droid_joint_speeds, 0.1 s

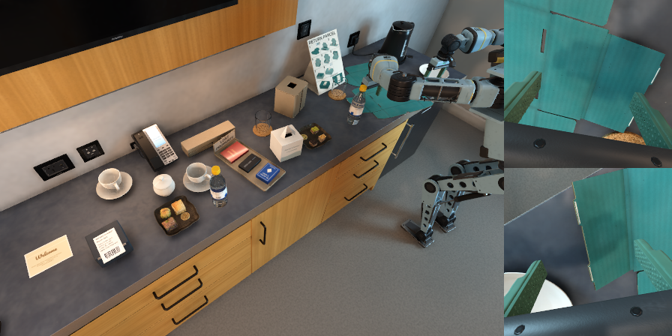R joints 103 30 -89 97 78 -83 74, 507 -116 65, 0 5 -100, 12 99 5, 100. L joints 109 50 -95 87 88 -76 30, 555 316 67, 0 -6 -100, 13 99 -6, 100. Torso joints 397. Base. Camera -323 1529 1082, 56 -32 -76, -49 -87 0

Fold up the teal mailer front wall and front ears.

[0.13, -0.19, -0.13, 0.53, -0.19, -0.20, -0.30, 0.09, 0.02, -0.23, 0.08, -0.05, -0.05, -0.11, -1.64, 0.09, 0.000, 0.000, 0.000, 0.00]
